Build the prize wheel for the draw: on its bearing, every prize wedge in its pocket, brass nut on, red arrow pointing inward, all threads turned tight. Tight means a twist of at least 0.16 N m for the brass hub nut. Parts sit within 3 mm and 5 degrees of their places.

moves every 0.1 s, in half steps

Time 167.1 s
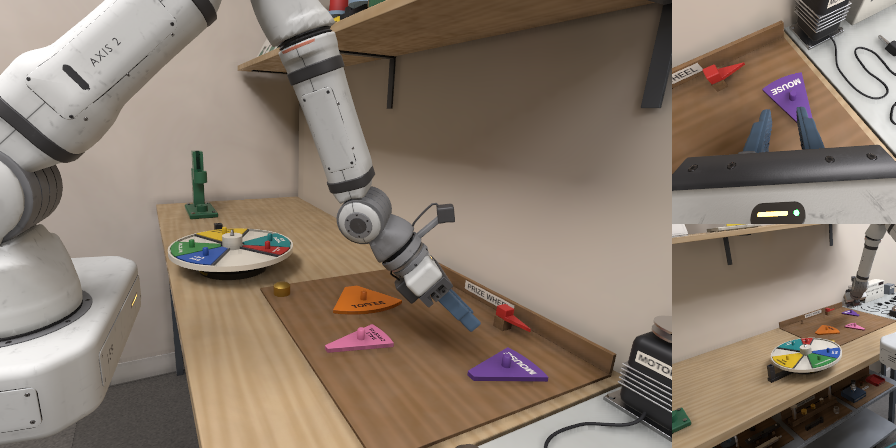C515 R558571386574566489490496401030e473449382

R540504475509514485500
R519502489
R506500498500502498500
hold
R498500500
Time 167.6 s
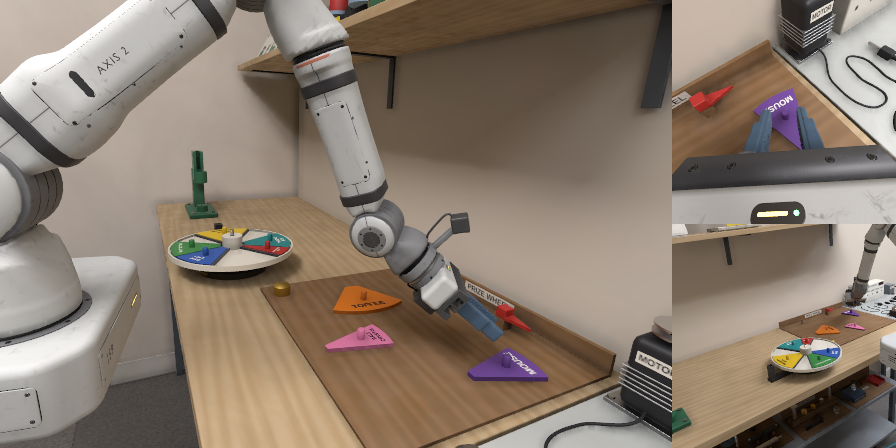C515 R564571383578561487483500401030e476452381

R504506500
R520520497
R532534496
R534542494
R528538496
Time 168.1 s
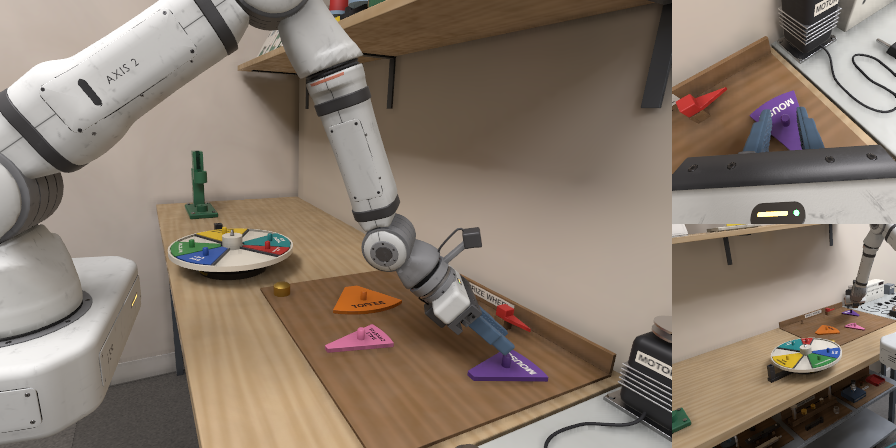C515 R569578382578562487483500401030e481458381

R518530497
R508522497
R502512500
hold
hold
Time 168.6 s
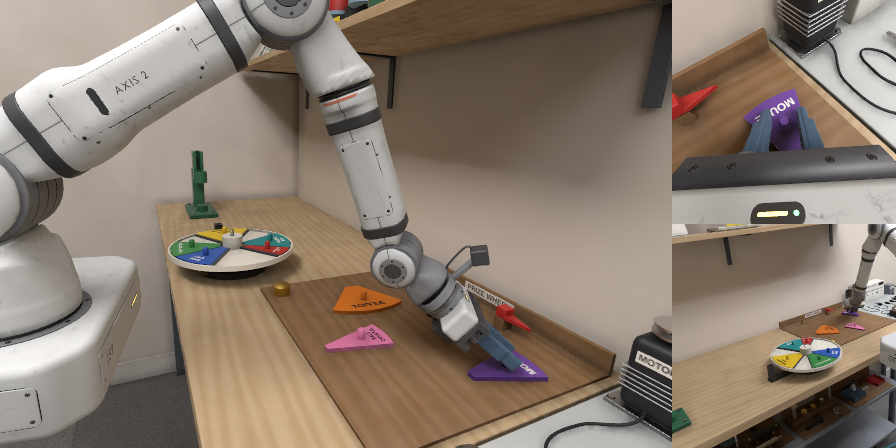C515 R572583382578561487483500401030e484463381

R498500500500500500470
hold
hold
hold
hold
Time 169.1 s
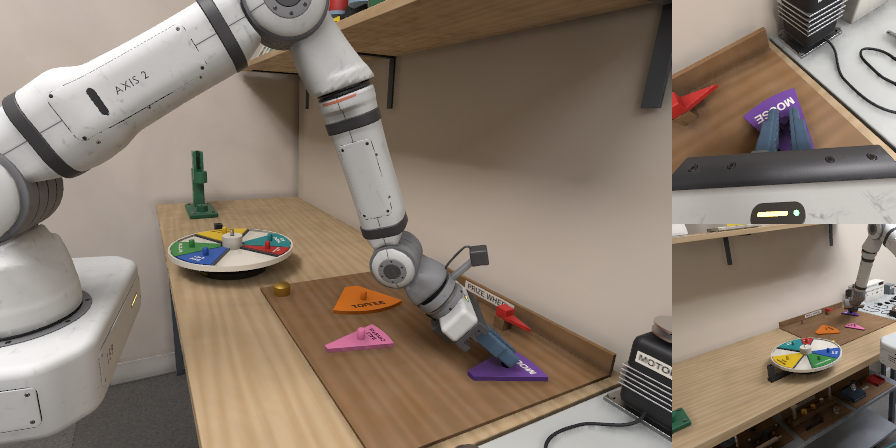C515 R572583382578561487483500401011e484463381

hold
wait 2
R500476500
R500452500
R494420504500496500500
R485404515500490500500
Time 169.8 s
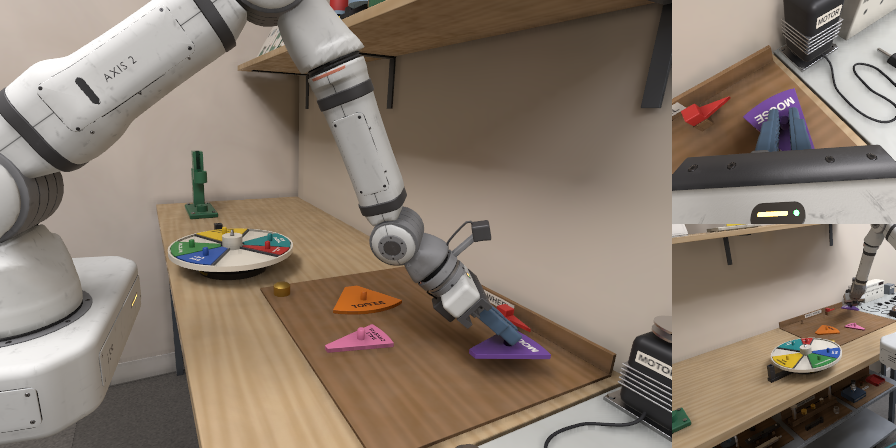C515 R571571382578561488485500401011e480456380

R462404539500488500500
R440422564500486498500
R425450581500484498500
R418474590502484500500
R414490592502484500500
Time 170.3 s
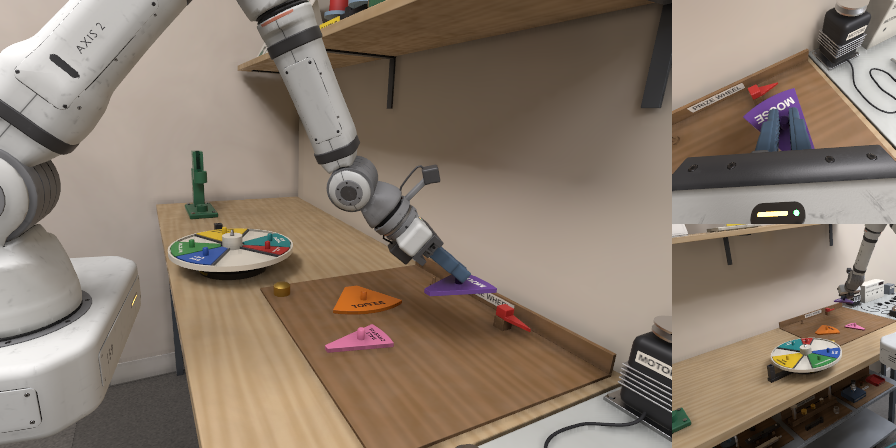C515 R554556401579561499499501400011e462441384

R412498594502484498500
R412502594502482498500
R412500594500480500500
R412500594500480500500
R412500596502480500500
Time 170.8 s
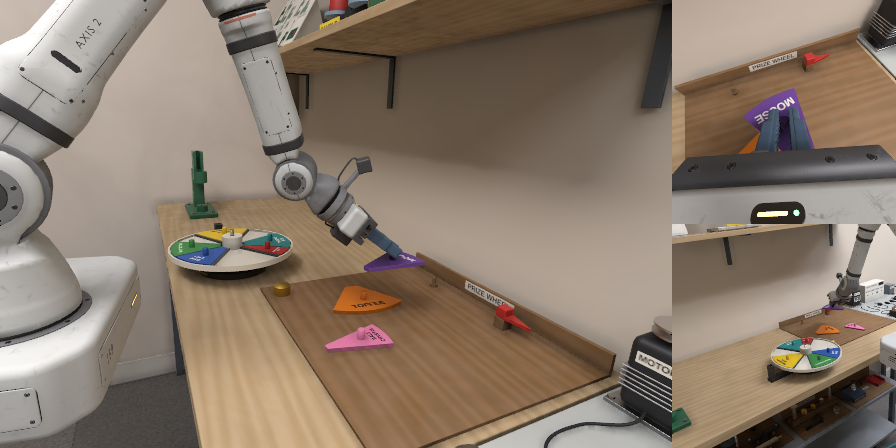C515 R530556427579560513515501401011e451436395

R412500596502480500500
R412500594502480498500
R412500594502480498500
R412500594502480500500
R412498594502482500500
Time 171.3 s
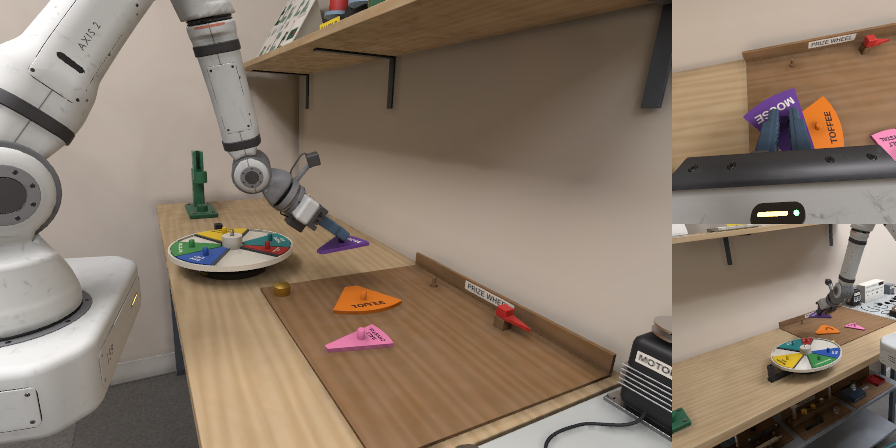C515 R507556452576559527533502405011e440435406

R412498594502480498500
R412500596502480498500
R412500594502480500500
R410498594502482500500
R410498594504482500500
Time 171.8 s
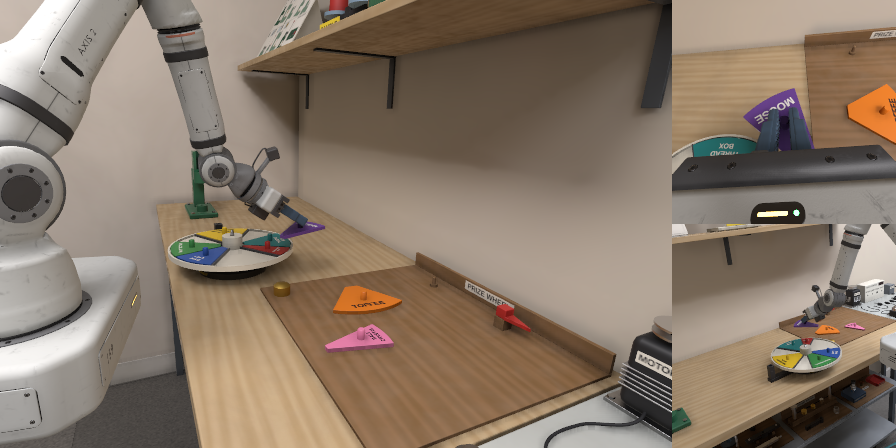C515 R483556477571557541548503412011e427437416

R412500594502482500500
R412500594502484500500
R410502594502484500500
R412510592502484498500
R423524581502486498500
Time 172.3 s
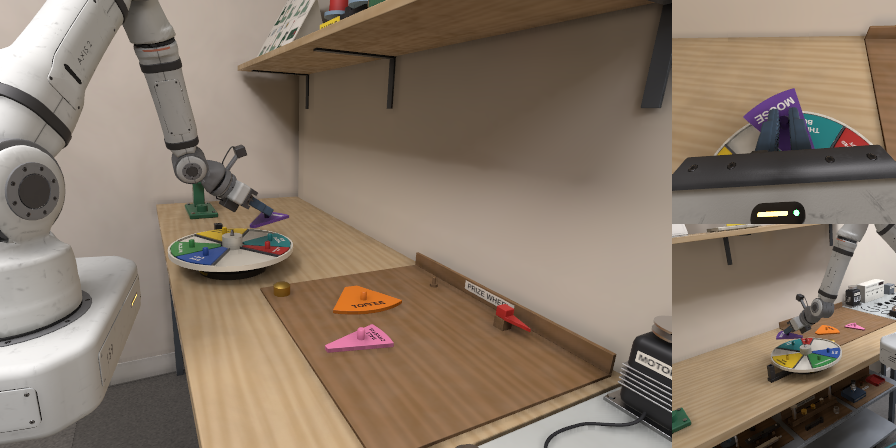C515 R460557502565555551560503420011e415441426

R438538566502488500500
R462542539
R485540515
R498524502
hold
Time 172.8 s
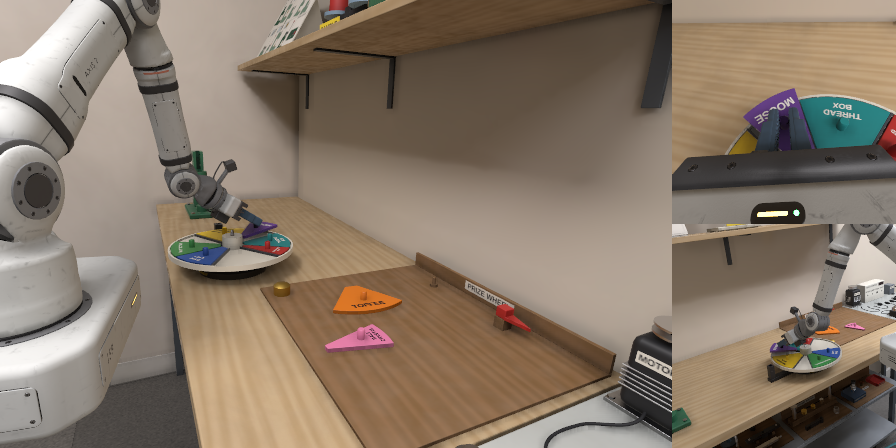C515 R453566509563555554563504423011e411449436

hold
R500498498
hold
R496504498
R494508498
R496510498
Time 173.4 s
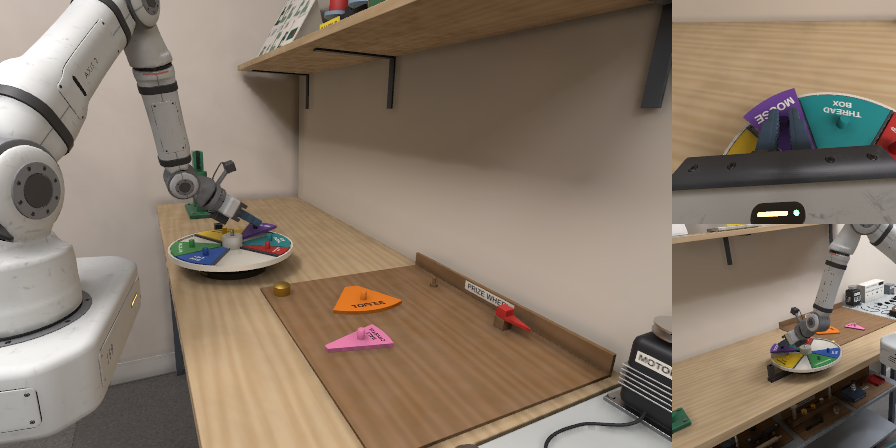C515 R453567509563555554563504423011e411450436

R498510498
R498510496
R495508492
R497506492
R498504494498502500500
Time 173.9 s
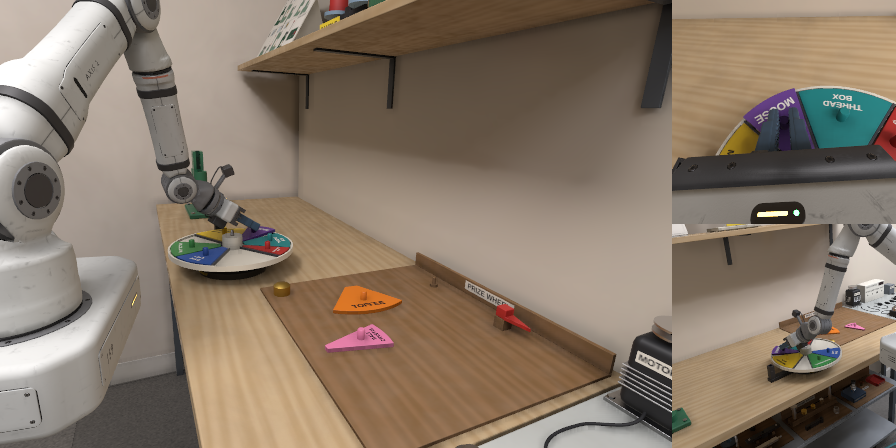C515 R452569508563555554563504423011e410451438

R500504498494502502500
R500506500492500503500
R502506502492500505500
R500506502492500505500
R500504502
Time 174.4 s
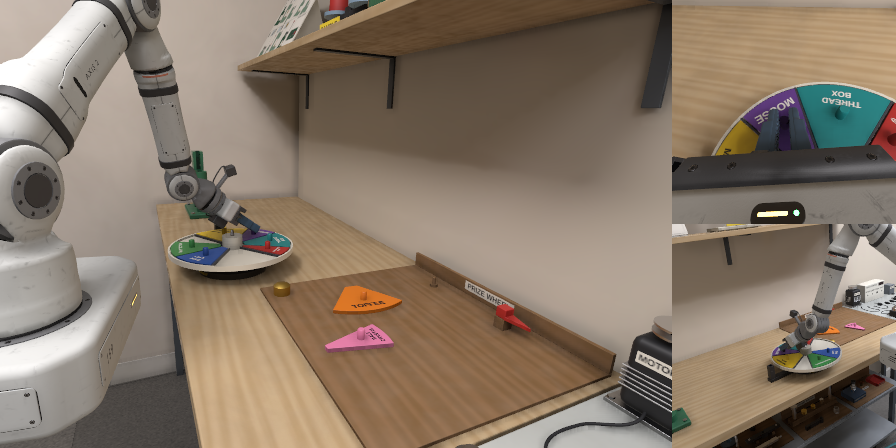C515 R452571508562560550563501422011e411451437

R500502502498500500500
hold
hold
R500500500500500500515
hold
hold
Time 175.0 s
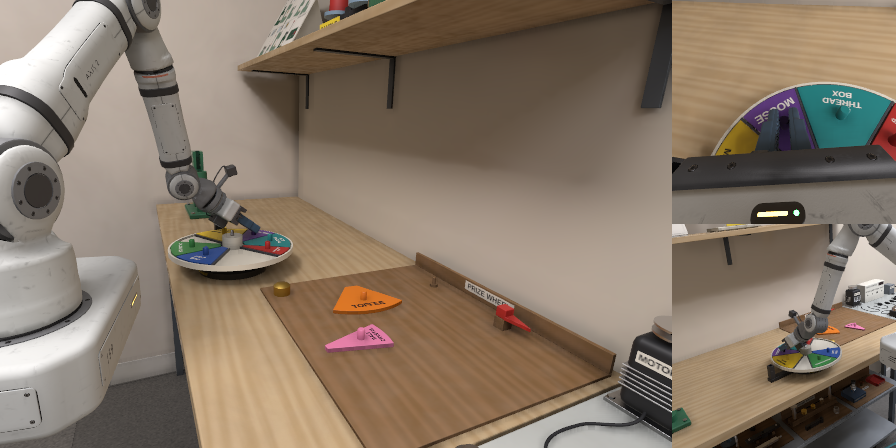C515 R452571508562561549563500422013e411451437

hold
hold
hold
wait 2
R502480496
R509460489500502500504
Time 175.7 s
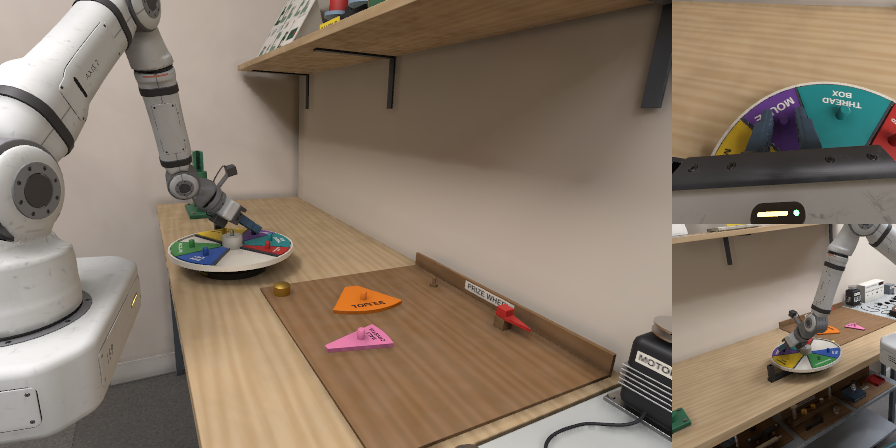C515 R452570508562561549563500422026e411450436

R532458462500506500500
R556470434500510500500
R574486415500516500500
R582498406500518500500
R584508404500520500500
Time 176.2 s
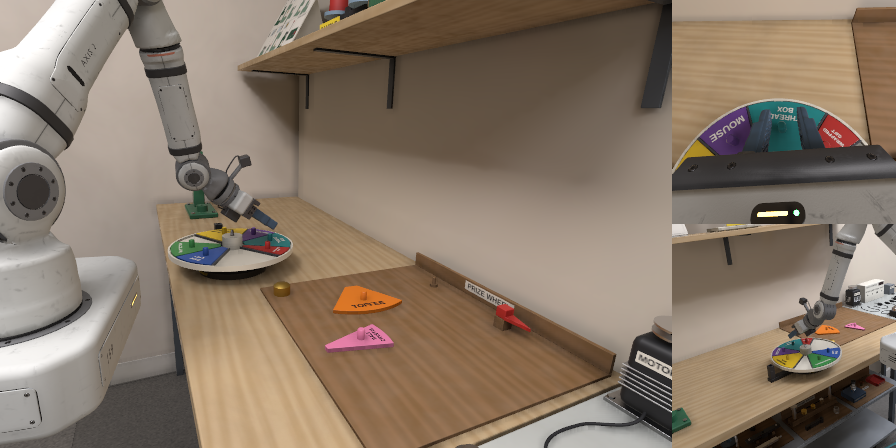C515 R467563490567561543554500416030e418442427

R584512404500522500500
R584514404500522500500
R584512402500522500500
R584512402500522500500
R582514402498522500500
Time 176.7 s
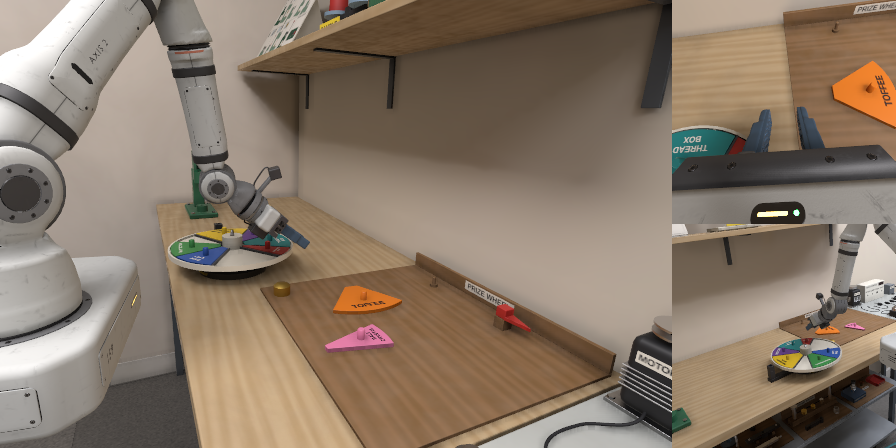C515 R489567465573561530537501407030e432441421

R582516404498522500500
R580516404500520500500
R574514413500518500500
R565514423500514500500
R548510443500510498500
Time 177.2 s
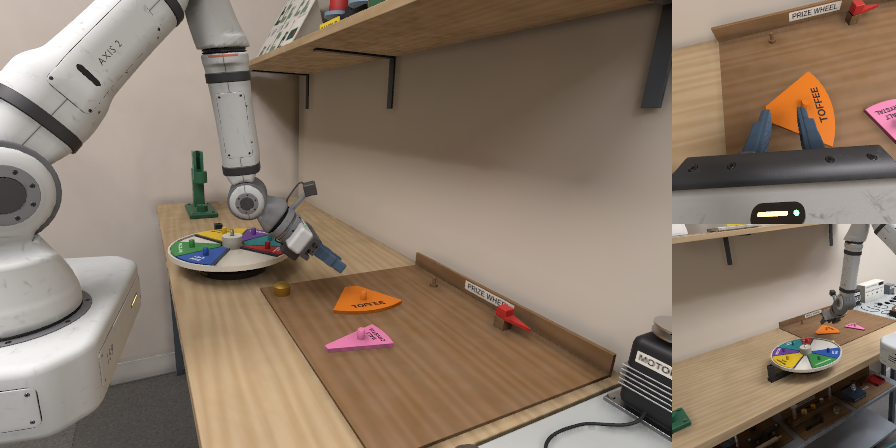C515 R509571441577562517521501402030e447444413

R532506462500508498500
R515502481
hold
hold
hold
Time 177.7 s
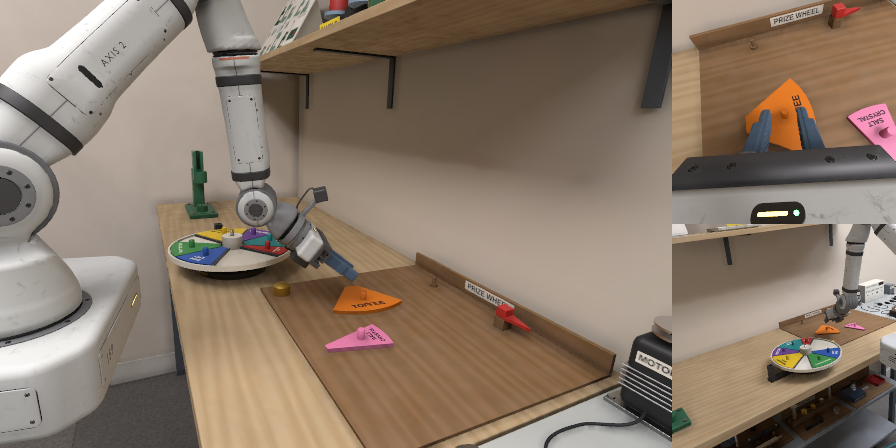C515 R513572436578561514518500402030e451444411

R516518505
R535534508
R539542507
R530538506
R518530503
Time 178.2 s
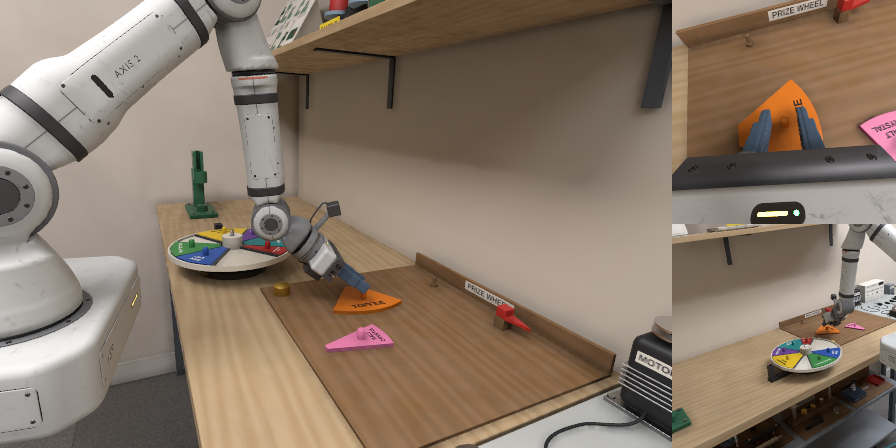C515 R520579437578561514518500402030e458452414

R510524501
R504514502
hold
hold
R498498500498500500470
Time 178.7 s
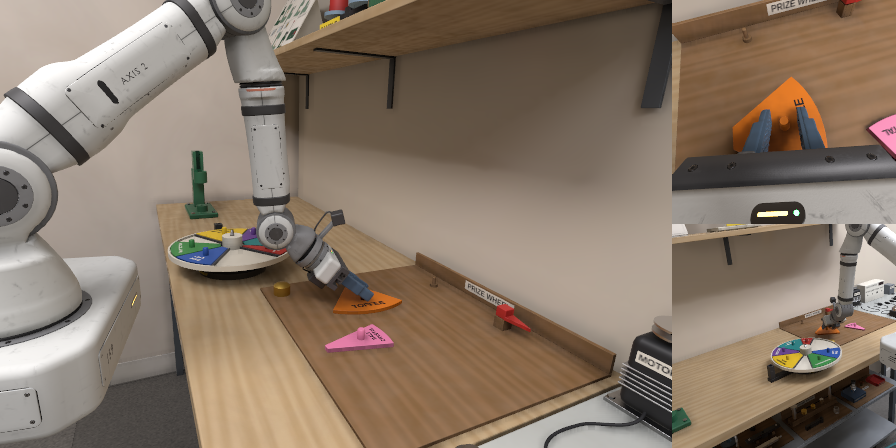C515 R521583437578561514518500402030e461455415

hold
hold
hold
hold
hold
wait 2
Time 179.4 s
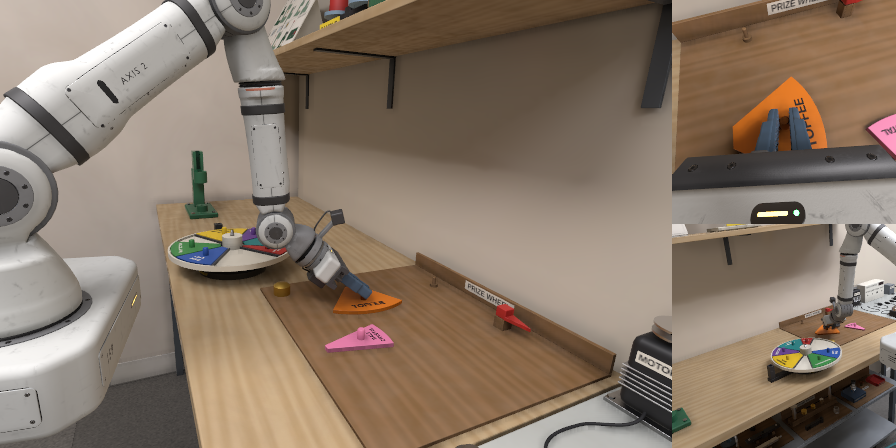C515 R521583437578561514518500402012e460455416

R500480498
R498458500
R492430503500498500500
R482414507500496500500
R455414517498494498500
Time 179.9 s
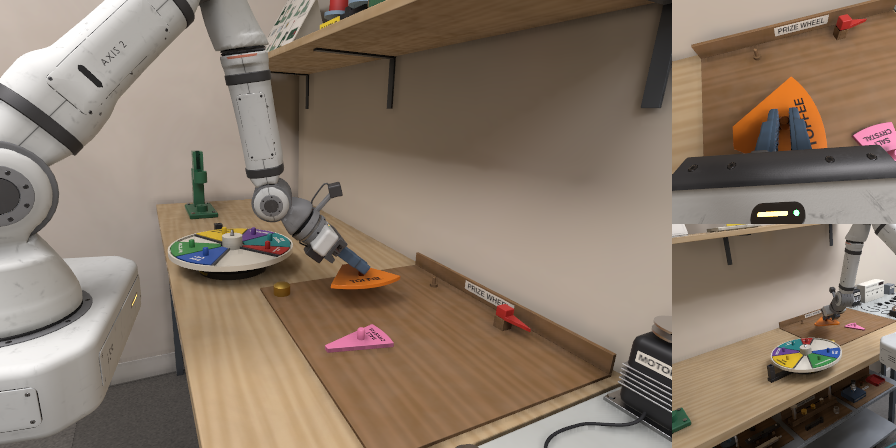C515 R519567438577561515520499402012e452444409

R428428527496494498500
R406452536496494498500
R396474539498494498500
R393490541496492498500
R393498543496492498500
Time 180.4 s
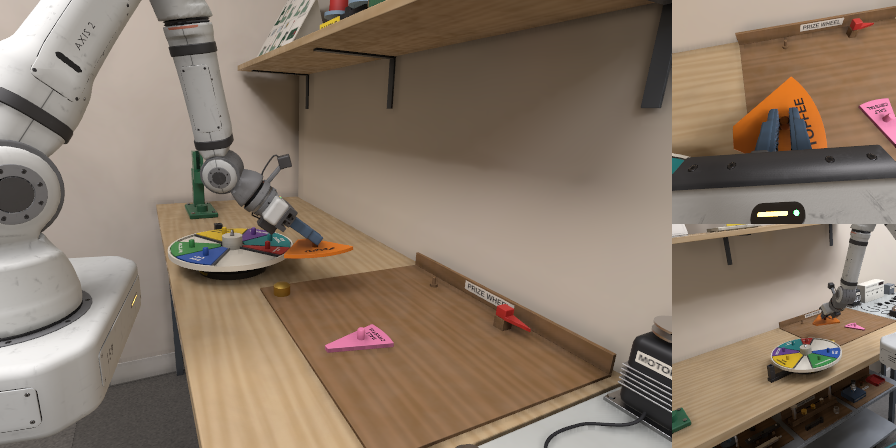C515 R493558448578561518526495404012e432434410

R391500543496492498500
R391502543496492498500
R391504543498492500500
R395508541498494500500
R406516536498494500500
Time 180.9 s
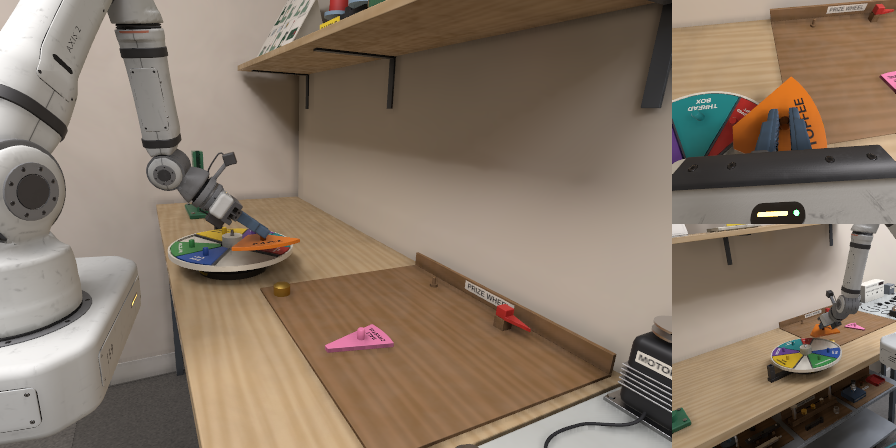C515 R464559460577560521532492406012e415435417

R422524531498496500500
R451530519498498500500
R479532509
R496522504
hold
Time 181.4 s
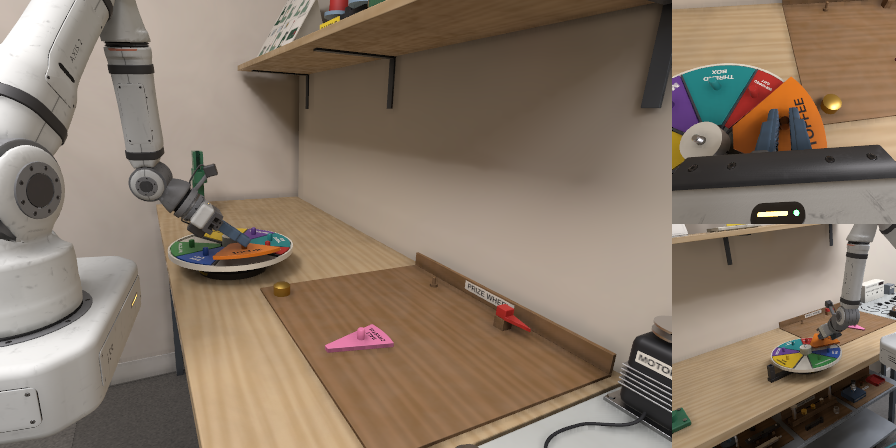C515 R455566463577560521533491406012e408440426

hold
R500498498
hold
hold
R500504502
R502510502
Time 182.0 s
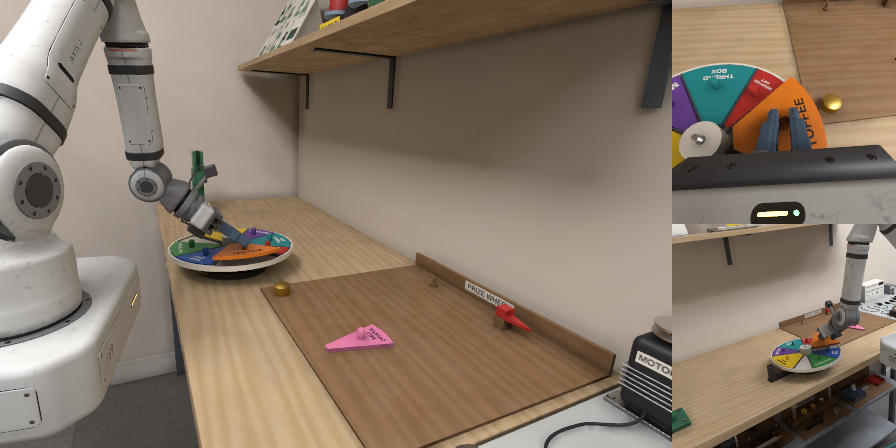C515 R455566463577560521533491406012e408440426

R500512502
R500512502
R496508504
R496506506
R496504506502500500500
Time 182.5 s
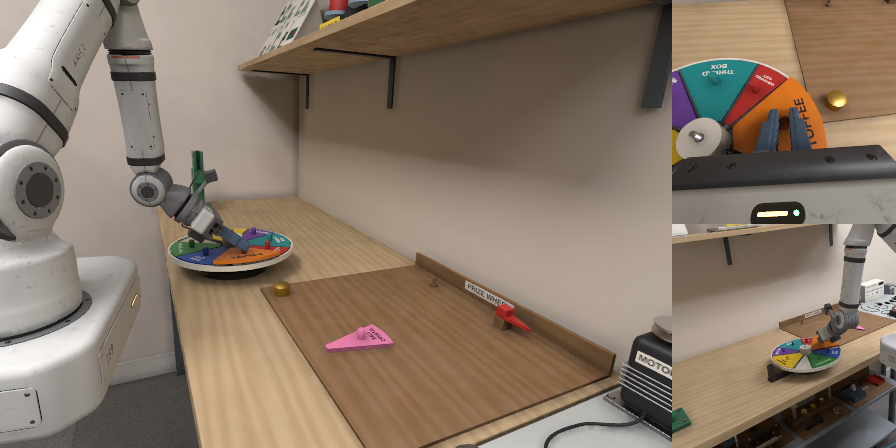C515 R455569464577560521533491406012e408442429

R496504506504500500500
R498504502506498504500
R500506500506498506500
R502506498508500505500
R502506496506502504500
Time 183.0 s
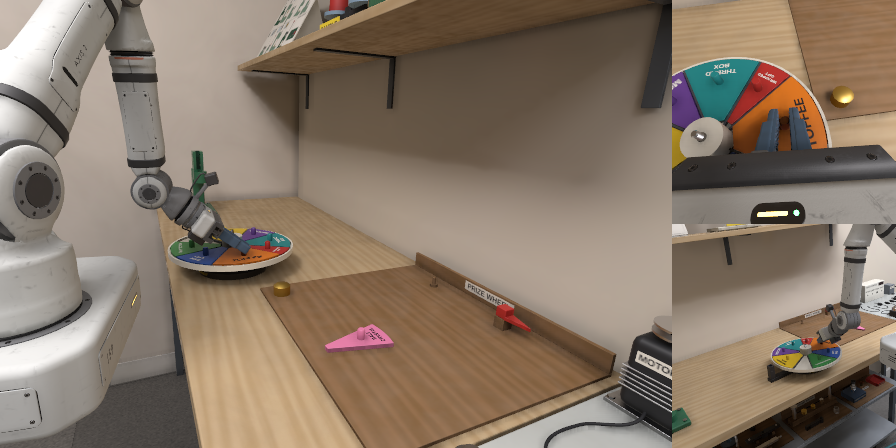C515 R455570465575561526534499406012e408443429

R502504498504500502500
hold
hold
R500500500
R500500500500500500514
hold
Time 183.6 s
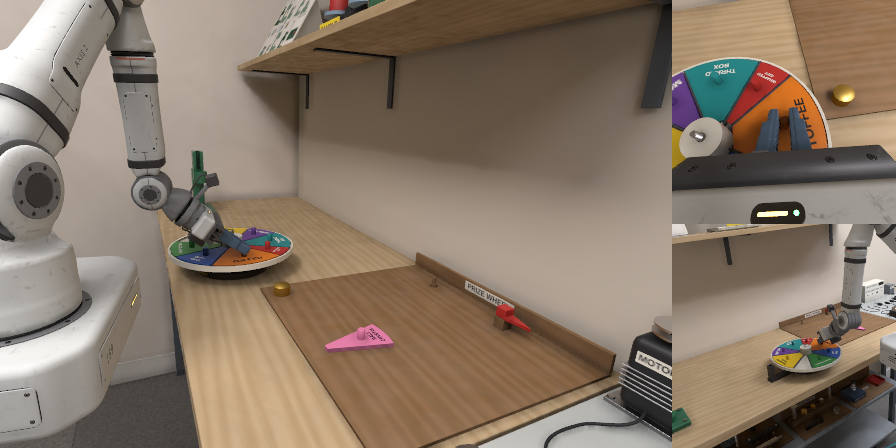C515 R455571465574561527534500406013e409443429

hold
hold
R500500500
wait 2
R504478496500502500500
R511460487500504500504
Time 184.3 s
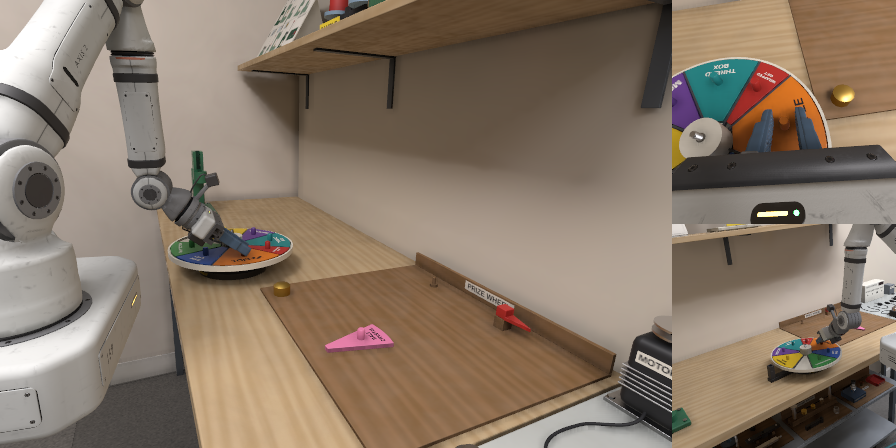C515 R455569465575561526534500406026e409442428

R535460460500510500500
R562474432498518502500
R578490413498526502500
R586502402500530502500
R586510400500532504500
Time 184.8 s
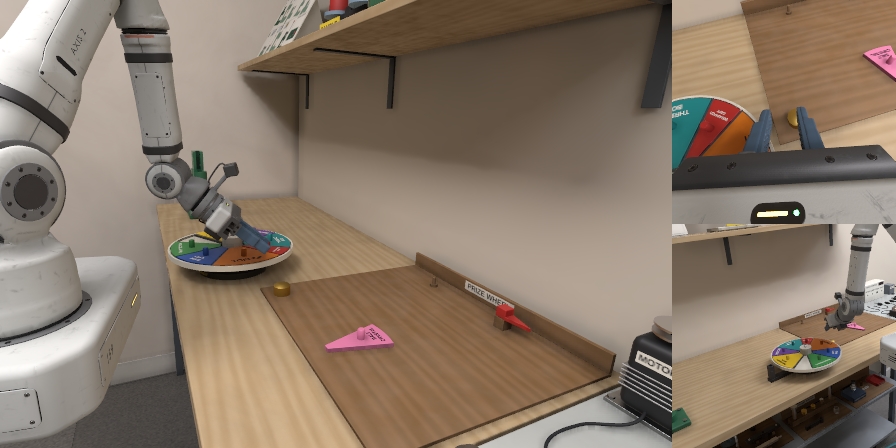C515 R471564447577563513517500401030e419436418

R588514402500534504500
R586516400500536504500
R586518400498536502500
R586518402498534502500
R584518404500532502500
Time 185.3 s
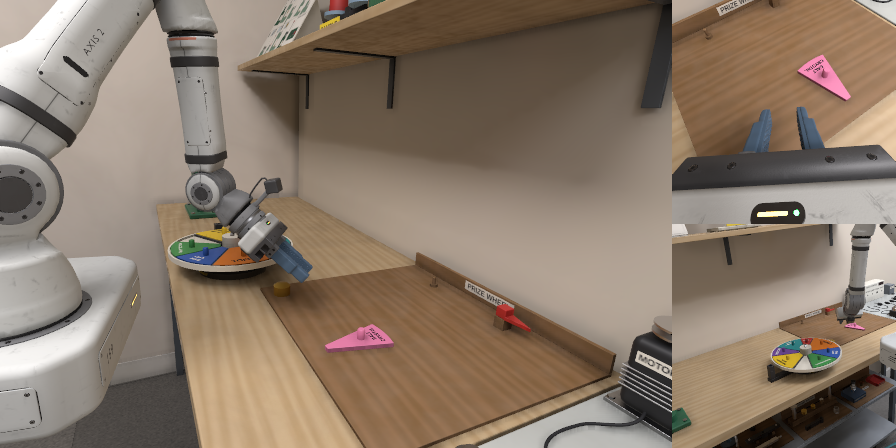C515 R494568420575565489485500401030e438438412

R578516411500528502500
R569514419500524502500
R552512440500516502500
R536508462500510500500
R517504481500506500500
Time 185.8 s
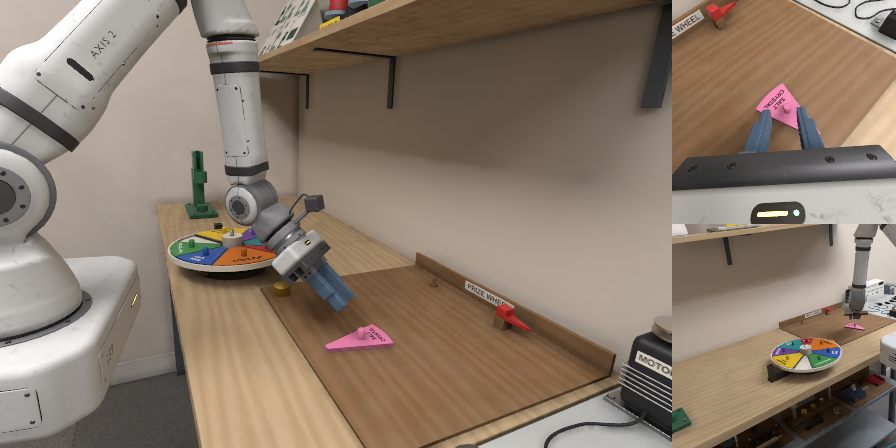C515 R509572402570567476468500405030e452441403

hold
hold
hold
hold
R516516495
R529532490
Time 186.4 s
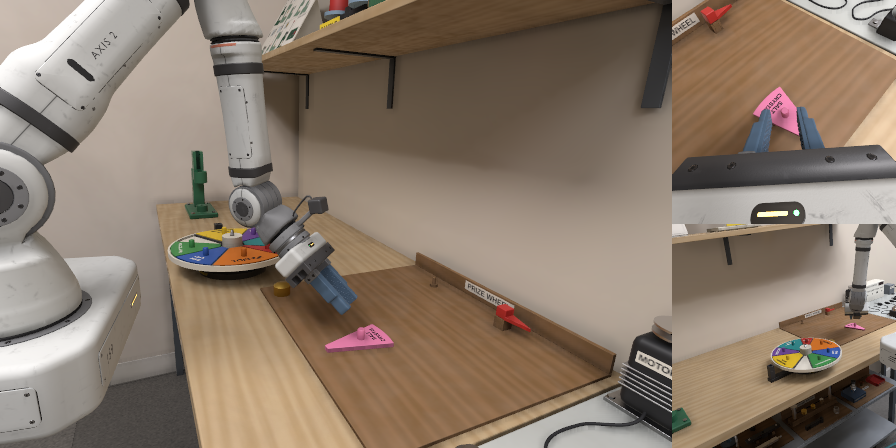C515 R511573400570567475466500406030e454442403

R535540488
R528538492
R516532495
R508524497
R502512498
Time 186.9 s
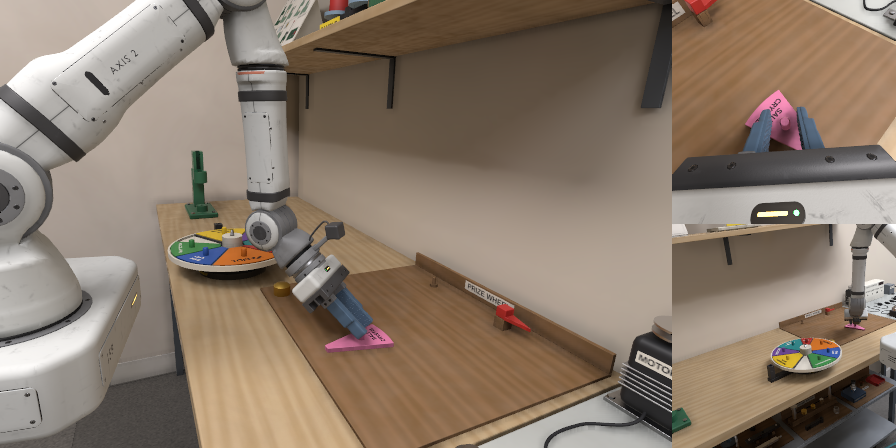C515 R517582398570567475466500406030e463450405

hold
R500500500
R500500500500500500470
hold
hold
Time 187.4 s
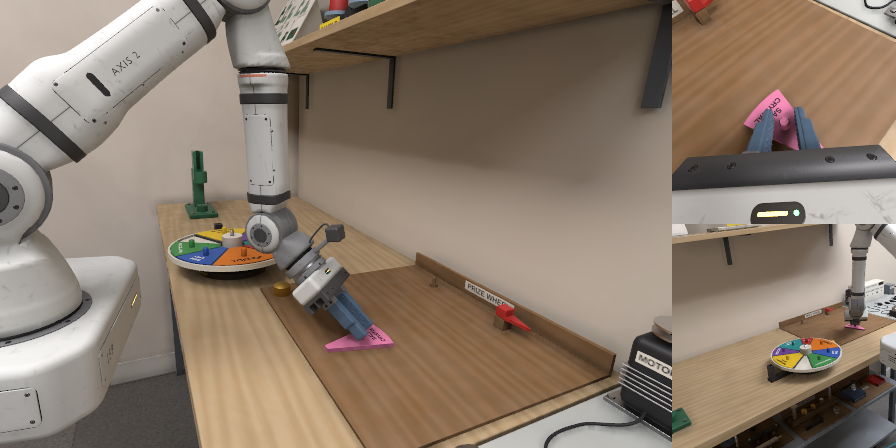C515 R517583398570567475466500406020e464450405

hold
hold
hold
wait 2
R500478500
R500452500
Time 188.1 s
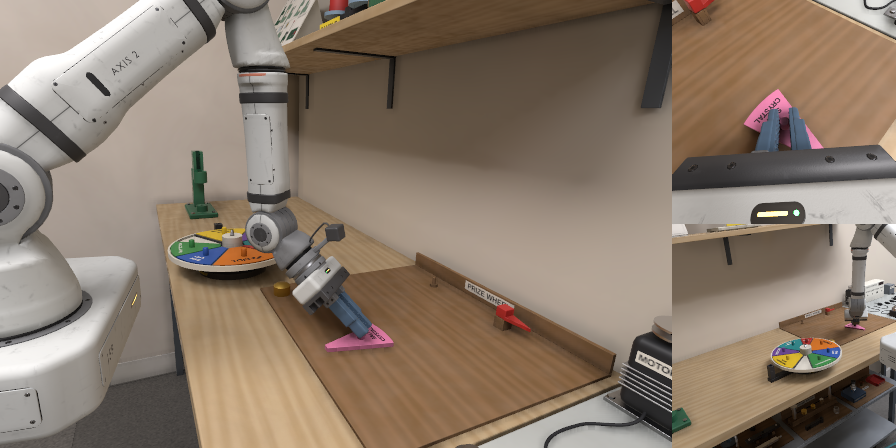C515 R517581398570567475466500406012e463449404

R496422502500496502500
R492404507502490504500
R479394521502480506500
R462396539501470510500
R440418562499460514500
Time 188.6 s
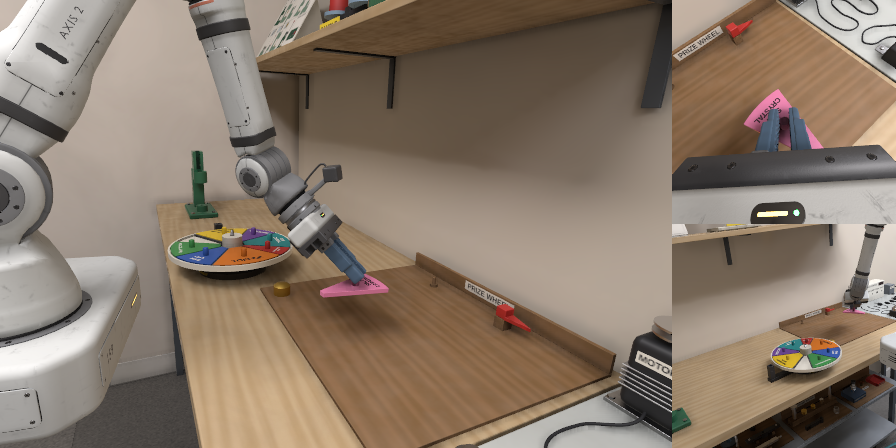C515 R513557403569571485480500402012e441430390

R423446579497450518500
R412474590493442522500
R406492594494438524500
R402502597496434524500
R402504597498432524500
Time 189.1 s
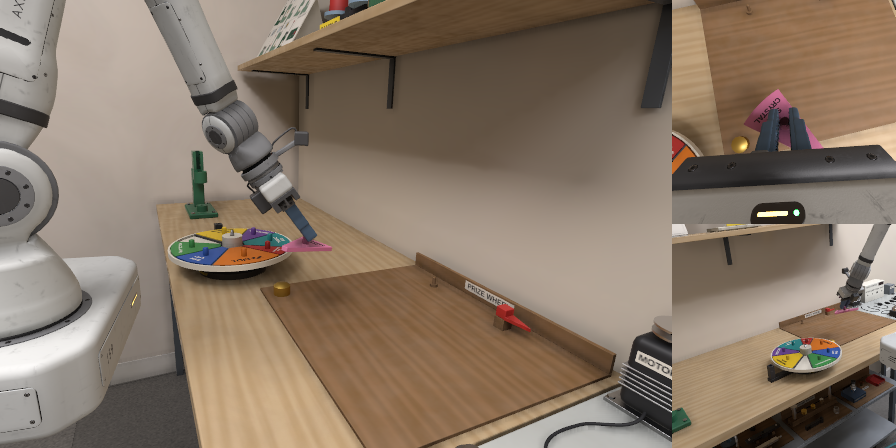C515 R490549426554583514531496405012e422422382

R402504595501430522500
R404504593503430518500
R419502576505442512500
R440500558507456508500
R451500547509464507500e501502510
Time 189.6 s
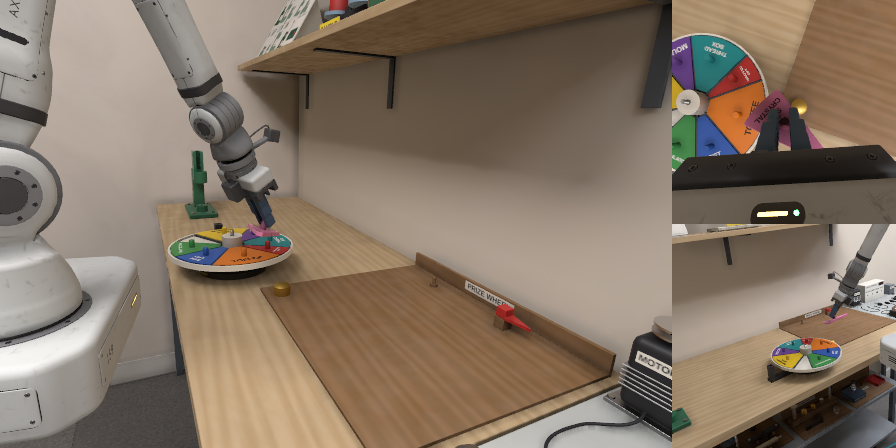C515 R468550448528588539576505435012e418422382

R449500548508464505500
R432498567512450505500
R411502582516438503500
R402498591522434503500
R400496593526434500500
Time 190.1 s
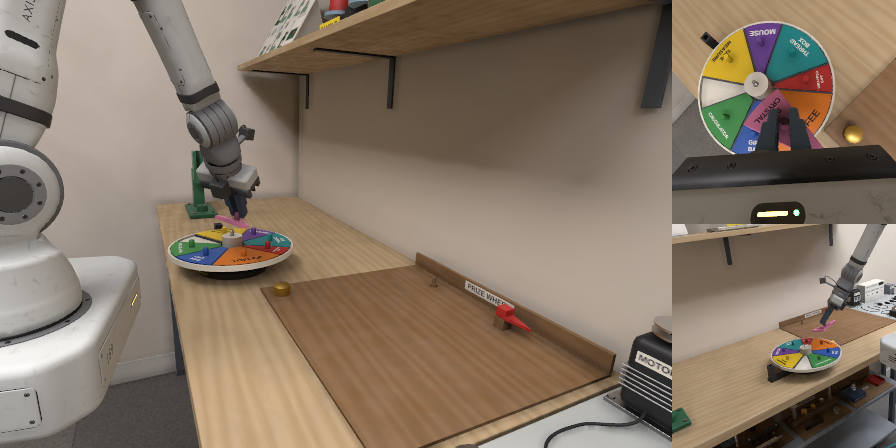C515 R449549466502582557596513477012e419423389

R400496591528438498500
R400498589530442496500
R402510587530446496500
R407526582528450496500
R428550565520460499500
